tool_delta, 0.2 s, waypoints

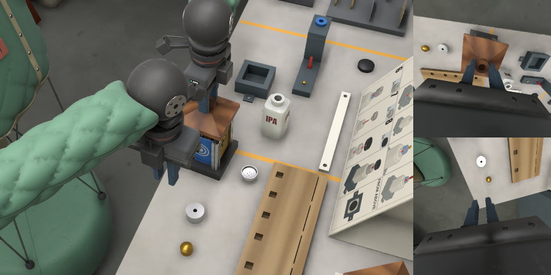R -67 832 582, 0 100 0, 91 0 -41, 17. L 5 893 804, 0 100 0, 43 0 90, 29. Camera 1873, 0 78 62, 100 0 0

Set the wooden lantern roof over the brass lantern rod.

R500500500 L499500504500500500471
